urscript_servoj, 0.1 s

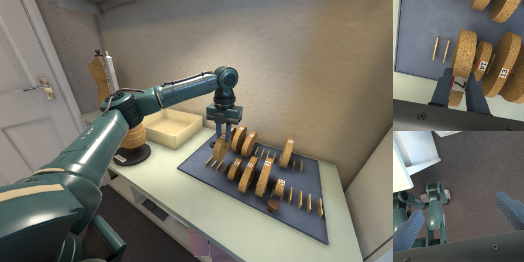R joints 0 106 30 120 -60 106 -141, 301 -358 222, 0 0 -100, 0 -100 0, 110. L joints 100 40 -84 82 96 -100 46, 534 224 155, 5 -4 -100, 7 -100 5, 21. Torso joints 249. Base. Head 34 28. Camera 105 51 425, 73 50 -47, 56 -83 0
servoj([0.0023, 1.8502, 0.5168, 2.1021, -1.0497, 1.8469, -2.4618]) # right
rq_move(0) # right
servoj([1.7478, 0.7062, -1.4616, 1.4300, 1.6701, -1.7411, 0.8097]) # left
rq_move(206) # left
set_torso([0.249])
set_base([0.000, 0.000, 0.0000])
set_head([0.5960, 0.4903])

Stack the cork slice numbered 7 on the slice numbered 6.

servoj([0.0022, 1.8496, 0.5164, 2.1033, -1.0505, 1.8463, -2.4612]) # right
servoj([1.7977, 0.8120, -1.3947, 1.5060, 1.6899, -1.7270, 0.8923]) # left
rq_move(218) # left
set_head([0.5988, 0.4903])
